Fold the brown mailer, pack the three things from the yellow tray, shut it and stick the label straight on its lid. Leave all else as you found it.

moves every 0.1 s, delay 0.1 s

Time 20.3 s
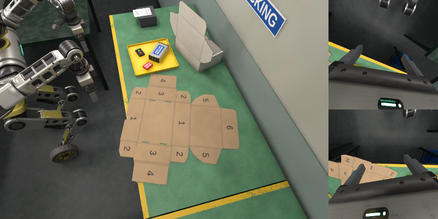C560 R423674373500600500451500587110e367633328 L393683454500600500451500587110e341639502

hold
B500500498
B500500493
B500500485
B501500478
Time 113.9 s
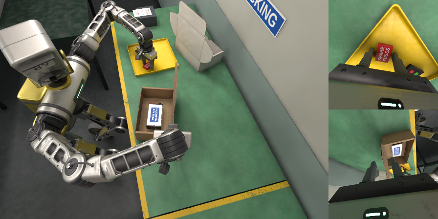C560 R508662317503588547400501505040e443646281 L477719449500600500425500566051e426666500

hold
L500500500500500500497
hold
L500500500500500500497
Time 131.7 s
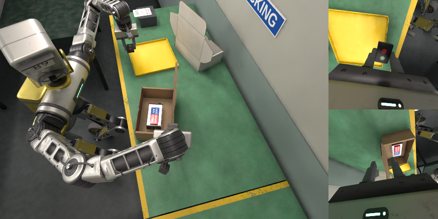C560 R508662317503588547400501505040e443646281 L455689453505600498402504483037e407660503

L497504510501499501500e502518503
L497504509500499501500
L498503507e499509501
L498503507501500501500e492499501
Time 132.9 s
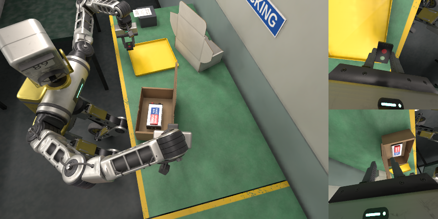C560 R508662316503588547400501506040e443646281 L451698465500600500402500480037e392660503

L523507470500503500500
L524501467500503500500
L520498472500502500500e563542493
L518497475500502500500e551524488
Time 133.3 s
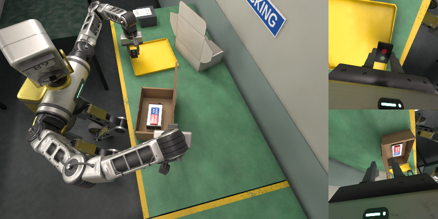C560 R508662317503588547400501506040e443646281 L459703456500600500401500483037e411673504

L521496470500503500500e548507484
L527494462500504499500e552498478
L530492457500505499500e553493473
L530490456500505500500e550489469
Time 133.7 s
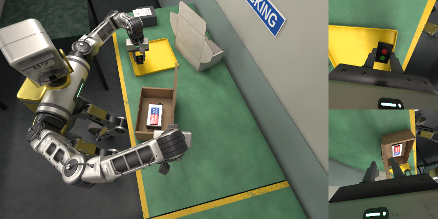C560 R508662317503588547400501506040e443646281 L468702442500600500401500487037e434679497

L528486456500505500500e542481466
L525480456499505500500e535471466
L521477455499506499500e528466466
L518479453499506499500e523464465
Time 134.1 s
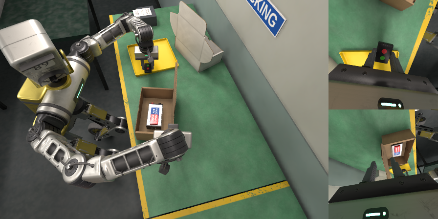C560 R508662317503588547400501506040e443646281 L481695423499600500400499495037e453670482

L515486451499504500500e518464463
L510493448499503500500e514466462
L507498447e512470459
L506500446500502499500e513479455
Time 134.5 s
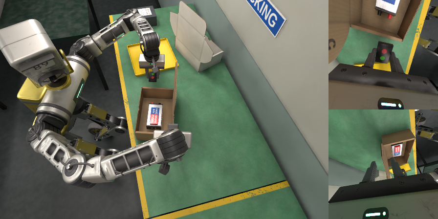C560 R508662317503588547400501506040e443646281 L487689401499600500400499501037e462654465

L506501445e513489452
L506501445499502500500
L504500458499502500500
L501500480
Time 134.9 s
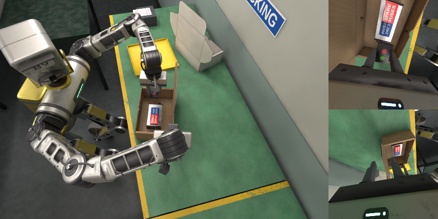C560 R508662316503588547400501506040e443646281 L490689377500600501400500504037e467648444

hold
hold
hold
L500517500
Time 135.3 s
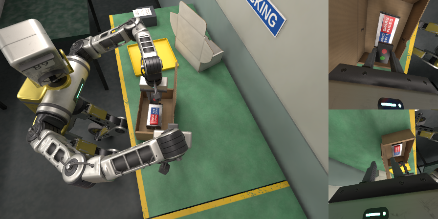C560 R508662317503588547400501505040e443646281 L490689372500600500400500505037e468648440

L500534500
L500540500
L500537500
L500528500
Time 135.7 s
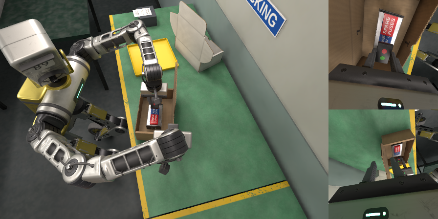C560 R508662317503588547400501506040e443646281 L490700372500600500400500505037e470653441

L500517500
L500508500
hold
hold
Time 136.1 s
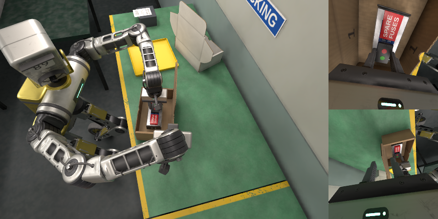C560 R508662317503588547400501506040e443646281 L490709372500600500400500505037e471658442

hold
L500499500500500500512
hold
L500500500
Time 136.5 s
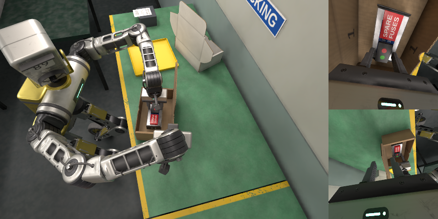C560 R508662317503588547400501505040e443646281 L490709372500600500400500505049e471658442

hold
L499486501
L496459503499500500500
L496444512496500500491
L498446528492500501500e486482533
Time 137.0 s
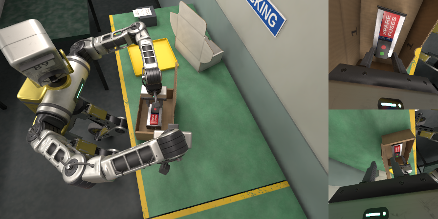C560 R508662317503588547400501506040e443646281 L489701373500600499400500505049e470654442

L501454541488500501500e483490547
L502459546486500501500
L502461548485501501500
L503462549485501501500
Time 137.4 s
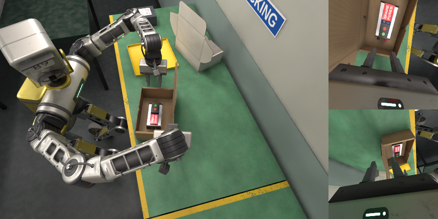C560 R508662317503588547400501505040e443646281 L489680389499598482400500505040e463649461

L512465545486500501500
L527470538487500501500
L543481524488500501500
L557494508491500501500
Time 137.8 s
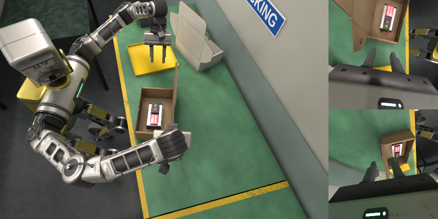C560 R508662317503588547400501505040e443646281 L495664408498592461400500506040e455652474

L549502498495500500500
L524503497
L506501499
hold
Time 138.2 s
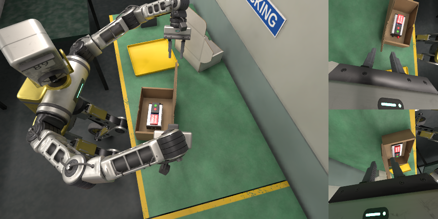C560 R508662316503588547400501506040e443646281 L513662410497588452400500506040e461652466

hold
hold
L500500499
hold
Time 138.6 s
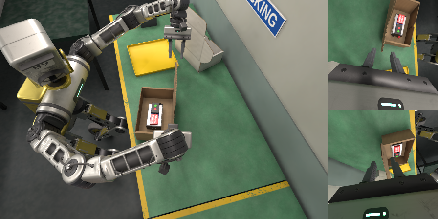C560 R508662317503588547400501506040e443646281 L514662410497588453400500506040e461652466

L500500499
hold
hold
R500510506500500501500 L500510493500500501500
R501521513 L501521486
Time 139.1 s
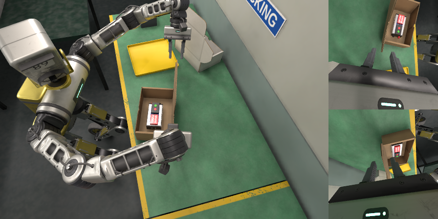C560 R508663317503588547400501506040e443646281 L513663410498588453400500505040e461652465

R502526515500501501500 L501526484500500502500e503508500
R502523514500501501500 L501523486
R501514509 L500513492
R500504503500500501460 L500505497500500500460
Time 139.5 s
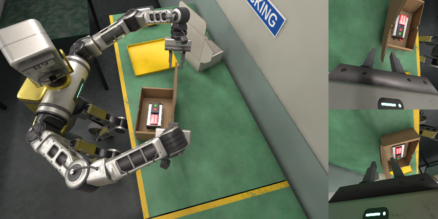C560 R509673323502588547400499506040e443651279 L514673403496588453400498506040e462656465

hold
R500500500
hold
R499500500500502500500 L499499500500498500500
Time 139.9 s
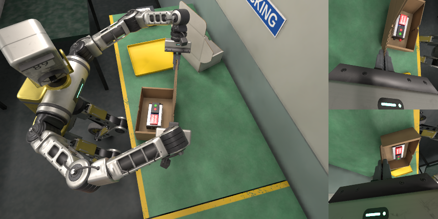C560 R509673323501588547400498506002e444651279 L514673403496588453400498506002e463656465

R494500502500515500500e485498483 L494499500500485500500
R488500503500530500500e472493471 L488499499501470500500
R484500507499540500500e466488472 L484499495501459500500e479491525
R483500510499546500500e469484480 L482499493501454501500e481485518
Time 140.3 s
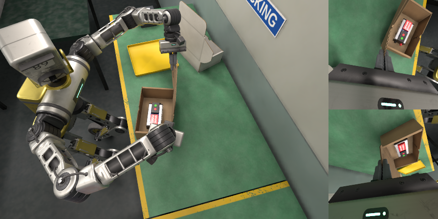C560 R505673324516588544407499537002e437650272 L510673403511588454403499475002e459656471

R484500513499548501500e477481492 L483499489501452501500e488481505
R487500516499547501500e486476504 L485499486501452501500
R490500516499545501500e495473515 L488499485501455501500
R494500516499541501500e502472522 L492499485501459501500
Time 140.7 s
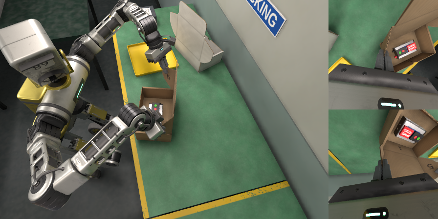C560 R499673330541589522454499589002e427641268 L503673398538589473444499417002e453649475

hold
R502500496500488500500 L502499504500512501500
R500501481501463499512 L503500518499536500512
R493501469503456496500 L497500531497543498500
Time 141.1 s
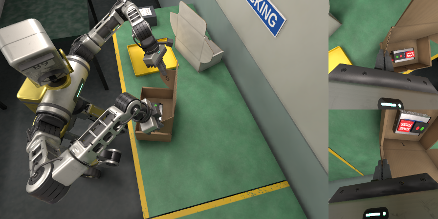C560 R498673331542589518463499593002e427636271 L503673397540589477451499413003e454644471

R489500461506458494500e477536466 L493499539493543495500
R490499462510460491500e478533473 L494499538489541493500
R500500472513462491500 L504501529487537493500
R517501485513466493500 L519501512487533495500
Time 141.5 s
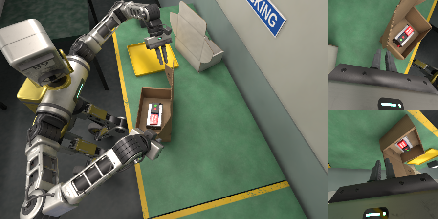C560 R494673315530581551415498553014e419652257 L501673413523581446409497458014e444659488

R530501497512470495500 L529502500487531496500
R524505514511475496500 L522506484487526497500
R510508529511481497521 L507509470488519499521
R499506534511489498500e510511506 L495506466489511499500
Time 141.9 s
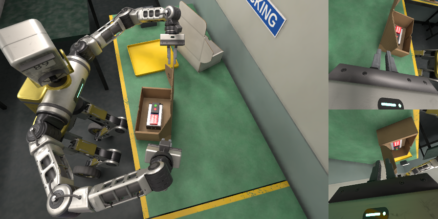C560 R504674317508568573401498513014e431659263 L510675410499567426400497499015e451665484

R494503532511496499540e500509498 L490502469489504500536
R497500531511500499530 L493500469489500500500
R505500532512501499507e508516503 L501500467489499500506e505507495
R512501529509501499500e514518509 L508502470491499501500e511505489
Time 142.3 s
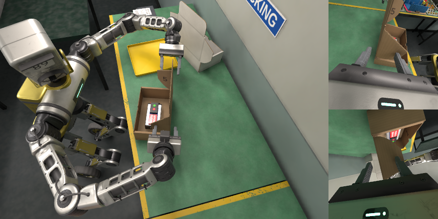C560 R503675331504554584400499506070e434664264 L507675396494554416400498506070e454670481

R516502523506501500500e517515513 L513502475494499501500e513504485
R516500519504500500500 L514500480496500500500e511502485
R516500515502500500475 L513500483498500500475
R512500513 L510500486
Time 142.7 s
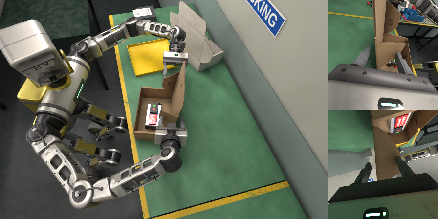C560 R509676341504546589400498506068e441670269 L512676385493546412400498506070e459672475

R506500511499501499460 L505500489500499499460
R498501508499501500462 L498500493500499499461
R492501505500500500500 L492500497
R493501503501501500497 L493500498
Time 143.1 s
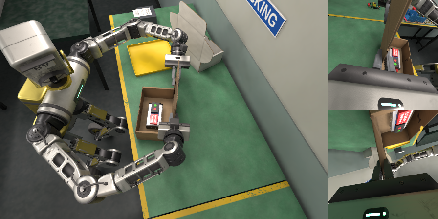C560 R511675345504547588400498506007e443670273 L513676382493547412400498506008e462671471

R496501503501501499500 L496500497
R491502503500501490500e486501485 L491501498499499490497
R482504504499501477500 L482503498499499477500
R476507504499501470500 L476506499498498470500
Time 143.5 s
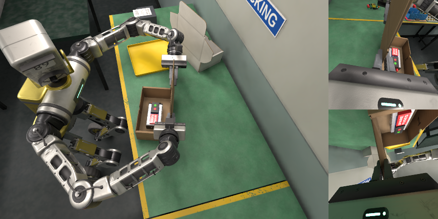C560 R508675345507547588400505506007e440670269 L511676382496547412400505507008e460672475

R476510504499501469500 L476509498498498469500
R478513504499501469500 L478512498498499469500
R479515504499501470500e467513480 L479514498498499470500e486505513
R485511504500501480500e481506490 L485510498499499480500e483506514
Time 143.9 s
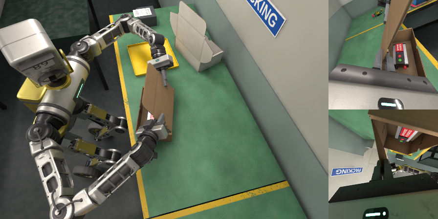C560 R497679345531540586416555505007e426676257 L500680382519539410416554506007e449675487

R493505503501500492500 L493504498499499492500
R499502503
L500500497
R500501503501501501540
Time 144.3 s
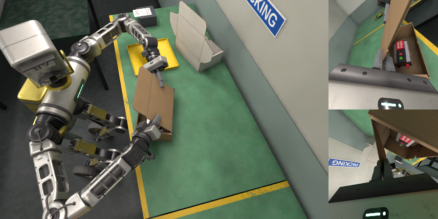C560 R495681346535536586424565504007e421678254 L497682383524536410424565505007e444677491

R502499499501501500540
R504497491501501500540
R500500485501501500523
R494504481500501500513
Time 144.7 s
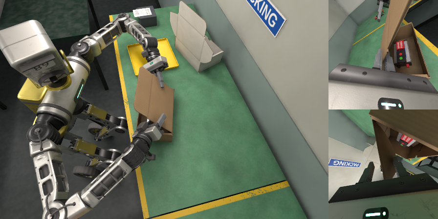C560 R495681344536536586424565505067e420678254 L497681382525536410424564505007e445677490

R493501470497502503500
R497494457493504508500
R504482465485508517500
R509471483476512525500e531455517
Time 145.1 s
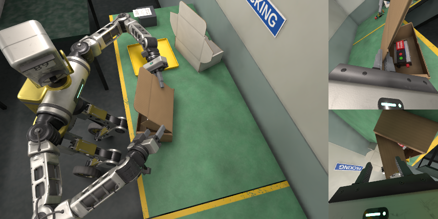C560 R493680329536546581418558504066e413677251 L497681382525536410424564505007e445677490

R511465495470515529500e547442533
R510463500469516528500e551438548
R506468516469514522500e544440558
R501474535470510514500
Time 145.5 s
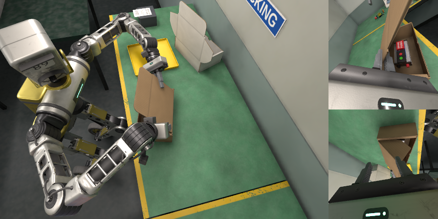C560 R498664327522586546403522506066e430655263 L497681382525536410424564505007e445676490

R499480547472506507500
R497485551474503503500
R485492549481502502500
R472499544488501501500e498479535
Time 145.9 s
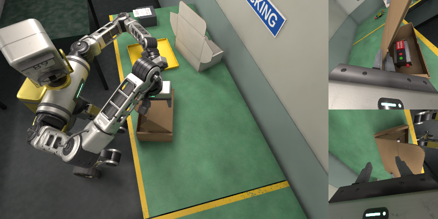C560 R496656347515599507401514507066e443636293 L497681382525536410424565505007e445676490

R472506527e490483512
R480512511499500500500e491492496
R486518502
R488522502
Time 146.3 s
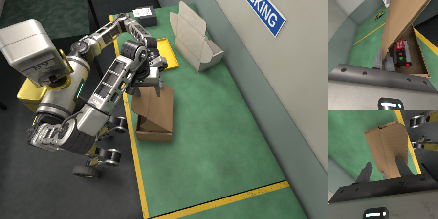C560 R486660357515599499401515507066e441629301 L497682382525536410424565505007e445677490

R491525501
R493528501
R498527501
R504524500
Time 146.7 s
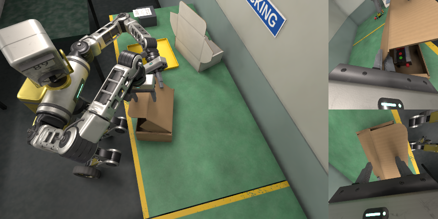C560 R482670357515599500401515507066e441632296 L496682382525536410425566506007e444677490

R510521500e505507499
R513519499500499500492
R511514499
R508510499500500500491
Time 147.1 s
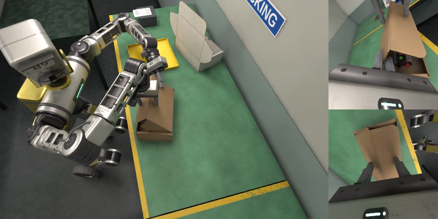C560 R486677357514599500401514506058e444635295 L497682382525536410425566506007e444677490

R503508500
R500507500500500500497 L500499500499499502540
L502497504499499502540
L505496509499499501540
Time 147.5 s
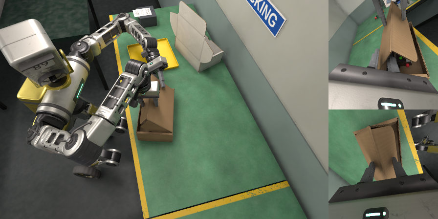C560 R486678357515599499401515506048e444636295 L497682382525537410424565505038e444677490

L502499514499500501523
L498503516
L497504509
hold
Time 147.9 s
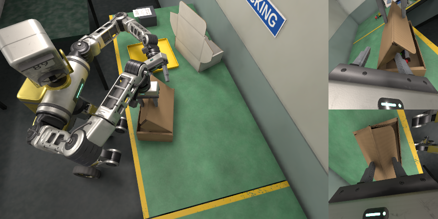C560 R486678357515599499401515506048e444636295 L497682388525536410423564505070e441677493

hold
R501500500500500500500
hold
L500500500
R500501500
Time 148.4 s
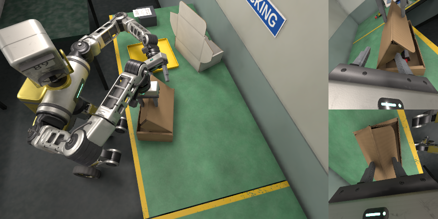C560 R486678357515599499401515506048e444636295 L497682388525536410423564505070e440678493

hold
L500500504
R501504500500500501500 L500502521
R502506500500500502500 L501503536
R502507500 L501502528500500499500
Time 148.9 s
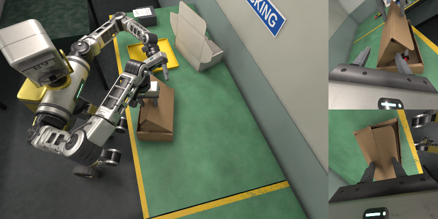C560 R486678357515599499401515506048e444636295 L497682392525536410423564505070e438678495

hold
hold
hold
hold
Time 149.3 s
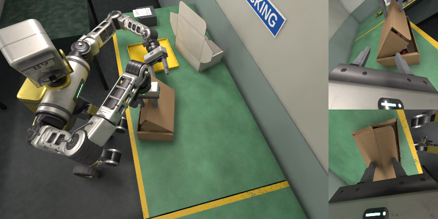C560 R486679357514599499401514506047e445636295 L497683399525536410424565505070e433678498

hold
L501501500
R502503499 L502501501
hold
hold
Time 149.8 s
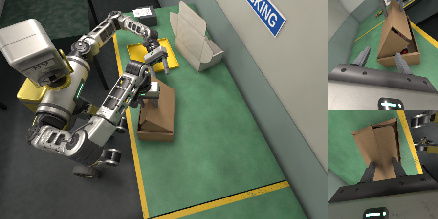C560 R486679357514599499401514506048e445636295 L497683399525536410424565505070e433679497

hold
R500511499500499493503
R499519499499499485500
R496522499499499483500
R494519500500500484500
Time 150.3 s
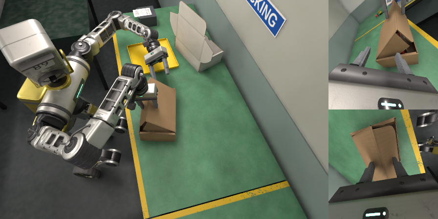C560 R486683357525597499403525505051e443636292 L497683399525536410424565505070e433679497

R494517500500500486500
R495517500499500489500e496497497
R496520500499500493500e499499500
R495523500499500500505e503504501
